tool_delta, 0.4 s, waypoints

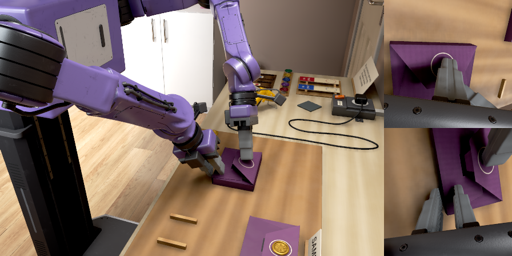R 47 510 689, 46 84 27, 88 -38 -29, 21. L 127 487 713, 5 88 -46, -37 -41 -83, 0. Base. Camera 551, -1 50 87, 100 2 0

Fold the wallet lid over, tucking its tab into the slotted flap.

R498497504501500501499 L499499503500500500500 B500500500
